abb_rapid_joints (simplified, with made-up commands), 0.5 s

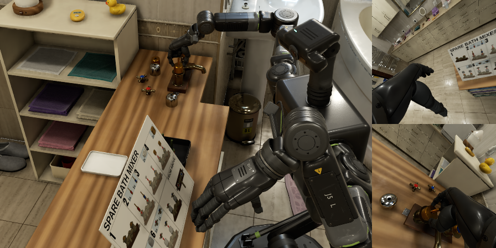R joints 76 114 -69 105 87 -53 21, 345 -619 919, 0 1 -100, 91 -41 0, 18, tips 8 23 124, 19 67 126, 7 44 66, -10 41 59, -21 40 53. L joints 129 66 -60 93 89 -115 27, 406 393 1215, 0 0 -100, -100 0 0, 96, tips 15 12 123, 21 -106 124, 4 -106 125, -13 -107 122, -28 -104 102. Torso joints 197. Base. Camera 579 870 1838, -14 -76 -64, -99 16 2
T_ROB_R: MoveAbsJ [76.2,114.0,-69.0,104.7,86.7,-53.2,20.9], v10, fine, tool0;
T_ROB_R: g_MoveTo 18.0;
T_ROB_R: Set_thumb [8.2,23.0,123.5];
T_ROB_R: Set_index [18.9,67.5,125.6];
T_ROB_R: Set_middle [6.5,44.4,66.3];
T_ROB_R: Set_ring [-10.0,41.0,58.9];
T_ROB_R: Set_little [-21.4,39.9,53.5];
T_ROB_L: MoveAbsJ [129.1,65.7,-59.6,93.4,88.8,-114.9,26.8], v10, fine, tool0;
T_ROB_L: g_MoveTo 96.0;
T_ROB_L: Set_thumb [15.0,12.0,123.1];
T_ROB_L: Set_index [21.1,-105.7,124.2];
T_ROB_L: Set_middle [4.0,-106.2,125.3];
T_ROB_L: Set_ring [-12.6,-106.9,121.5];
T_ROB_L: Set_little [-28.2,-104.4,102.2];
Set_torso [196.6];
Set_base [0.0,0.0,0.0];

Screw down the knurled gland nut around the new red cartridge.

T_ROB_R: MoveAbsJ [73.8,114.0,-67.3,106.3,82.3,-54.2,29.7], v20, fine, tool0;
T_ROB_R: g_MoveTo 3.9;
T_ROB_R: Set_thumb [24.4,51.4,114.2];
T_ROB_R: Set_index [19.6,40.2,115.3];
T_ROB_R: Set_middle [6.5,45.6,62.2];
T_ROB_R: Set_ring [-9.9,42.6,56.0];
T_ROB_R: Set_little [-21.6,41.2,50.9];
